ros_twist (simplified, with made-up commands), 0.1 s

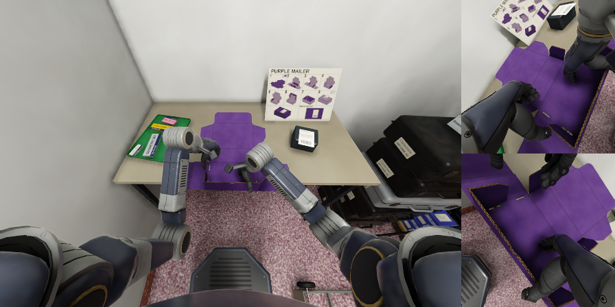R 434 -67 836, -31 -11 -95, 90 30 -33, 96, tips 16 -9 123, 21 105 124, 4 104 126, -13 107 122, -29 105 102. L 489 86 919, -7 4 -100, -84 53 8, 68, tips 15 -5 125, 21 -88 125, 4 -89 125, -12 -89 121, -28 -91 108. Base. Head 0 52. Camera 105 0 1459, 62 0 -79, 0 -100 0

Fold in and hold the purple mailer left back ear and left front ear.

right_twist: {linear: {x: 0.000, y: 0.000, z: 0.000}, angular: {x: 0.00, y: 0.00, z: 0.00}}
right_gripper: {position: 0.096}
right_thumb: {thumb_x: 0.000, thumb_y: 0.000, thumb_z: 0.000}
right_index: {index_x: 0.000, index_y: 0.000, index_z: 0.000}
right_middle: {middle_x: 0.000, middle_y: 0.010, middle_z: -0.001}
right_ring: {ring_x: 0.000, ring_y: 0.000, ring_z: 0.000}
right_little: {little_x: 0.000, little_y: 0.000, little_z: 0.000}
left_twist: {linear: {x: 0.078, y: 0.071, z: 0.019}, angular: {x: -0.19, y: 0.16, z: 0.65}}
left_gripper: {position: 0.071}
left_thumb: {thumb_x: 0.000, thumb_y: 0.000, thumb_z: 0.000}
left_index: {index_x: 0.000, index_y: 0.000, index_z: 0.000}
left_middle: {middle_x: 0.000, middle_y: 0.000, middle_z: 0.000}
left_ring: {ring_x: 0.000, ring_y: 0.000, ring_z: 0.000}
left_little: {little_x: 0.002, little_y: 0.016, little_z: 0.006}
cmd_vel: {linear: {x: 0.000, y: 0.000}, angular: {z: 0.00}}
head: {pan: 0.00, tilt: 0.00}
